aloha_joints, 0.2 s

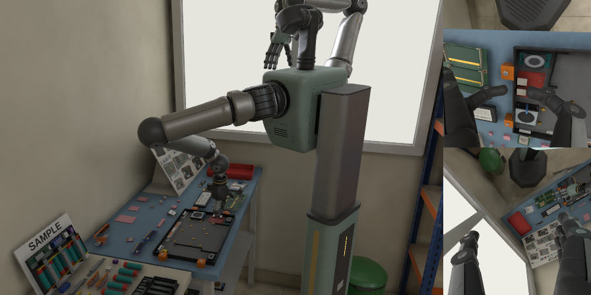R joints 0 147 60 121 -84 73 70, 291 -179 604, 0 0 -100, 0 100 0, 126, tips 0 -75 145, 23 74 147, 0 74 147, -23 74 147. L joints 71 57 -119 135 -49 -40 90, 282 197 34, 10 -14 -98, -45 88 -17, 27, tips 0 23 129, 23 -101 131, 0 -22 131, -23 -103 129. Torso joints 817. Base. Camera -660 1139 790, 66 -67 -34, -71 -71 0
[1.245, 0.991, -2.085, 2.348, -0.856, -0.706, 1.571, 0.22, 0.000, 0.023, 0.129, 0.023, -0.101, 0.131, 0.000, -0.022, 0.131, -0.023, -0.103, 0.129, -0.008, 2.560, 1.041, 2.110, -1.471, 1.280, 1.216, 1.00, 0.000, -0.075, 0.145, 0.023, 0.074, 0.147, 0.000, 0.074, 0.147, -0.023, 0.074, 0.147, 0.817, 0.000, 0.000, 0.000]

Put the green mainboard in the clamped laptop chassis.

[1.301, 0.867, -2.084, 2.327, -0.950, -0.664, 1.536, 0.37, 0.000, 0.034, 0.130, 0.023, -0.103, 0.129, 0.000, -0.033, 0.132, -0.023, -0.103, 0.129, -0.008, 2.562, 1.037, 2.107, -1.473, 1.281, 1.210, 1.00, 0.000, -0.075, 0.145, 0.023, 0.074, 0.147, 0.000, 0.074, 0.147, -0.023, 0.074, 0.147, 0.816, 0.000, 0.000, 0.000]
